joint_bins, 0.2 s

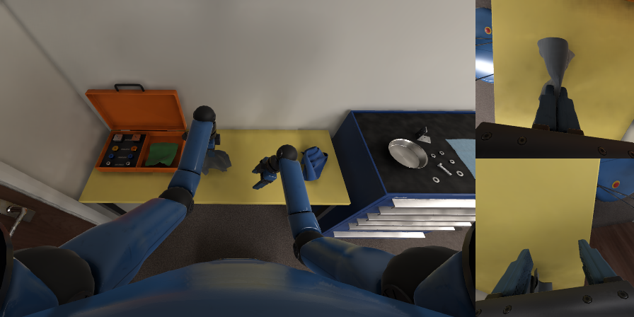R joints -5 11 85 26 -93 -83, 502 -84 84, 0 44 -90, -100 1 0, 69. L joints -11 31 72 1 -104 -80, 597 117 153, -4 0 -100, 100 0 -4, 6. Torso joints 775. Base. Head 0 57. Camera 99 0 887, 54 0 -84, 0 -100 0

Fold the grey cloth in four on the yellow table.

128 128 128 128 128 128 187 129 135 111 127 142 127 13 128 128 128 128 128 128
